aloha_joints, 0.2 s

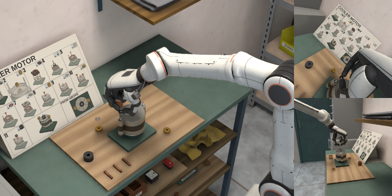R joints 0 5 109 -2 33 -18, 654 34 160, 1 0 -100, 100 9 1, 1, tips 24 50 155, 26 82 157, 9 63 95, -14 59 85, -30 57 77. Torso joints 411. Camera -165 944 1325, 46 -59 -67, -78 -63 2
[-0.002, 0.082, 1.908, -0.036, 0.575, -0.317, 0.00, 0.024, 0.050, 0.155, 0.026, 0.082, 0.157, 0.009, 0.063, 0.095, -0.014, 0.059, 0.085, -0.030, 0.057, 0.077, 0.411]

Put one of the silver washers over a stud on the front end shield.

[-0.010, 0.094, 1.931, -0.028, 0.533, -0.298, 0.00, 0.025, 0.053, 0.154, 0.027, 0.079, 0.155, 0.009, 0.063, 0.096, -0.014, 0.058, 0.086, -0.030, 0.057, 0.077, 0.411]
